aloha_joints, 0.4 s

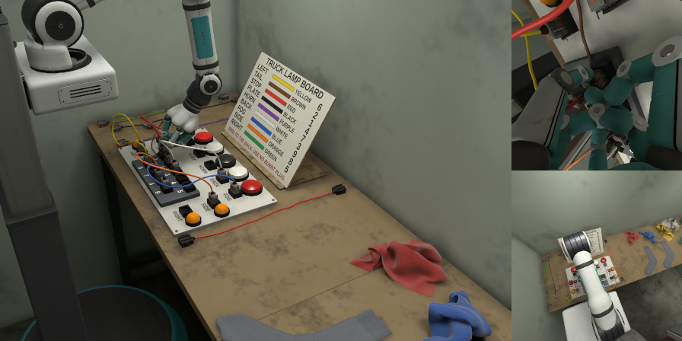R joints -5 59 114 19 41 69, 331 78 68, -55 17 -82, 6 -97 -24, 15, tips 0 -21 151, 25 -10 108, -4 -5 133, -8 17 143, 20 6 93. Torso joints 877. Base. Camera -131 -1308 894, 42 73 -54, 87 -49 1
[-0.081, 1.029, 1.996, 0.335, 0.716, 1.199, 0.09, 0.000, -0.021, 0.151, 0.025, -0.010, 0.108, -0.004, -0.005, 0.133, -0.008, 0.017, 0.143, 0.020, 0.006, 0.093, 0.877, 0.000, 0.000, 0.000]

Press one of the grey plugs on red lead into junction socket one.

[-0.067, 1.051, 1.993, 0.365, 0.696, 1.153, 0.00, 0.000, 0.001, 0.140, 0.025, -0.010, 0.108, -0.004, -0.006, 0.133, -0.001, -0.003, 0.132, 0.019, 0.007, 0.094, 0.876, 0.000, 0.000, 0.000]
